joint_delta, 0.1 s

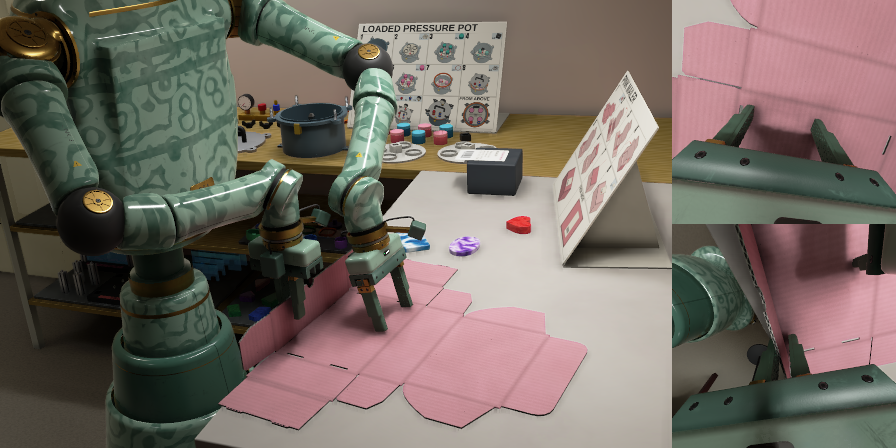R joints 55 25 -83 100 84 -104 16, 384 -76 835, 3 0 -100, 100 3 3, 14. L joints 76 10 -114 73 78 -66 101, 499 46 797, 26 1 -96, 4 -100 0, 80. Torso joints 383. Base. Camera 1154 -1006 1480, -54 75 -38, 83 55 -8

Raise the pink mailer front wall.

R500500500496519497497500 L483494498474492521482499 T499 B500500500
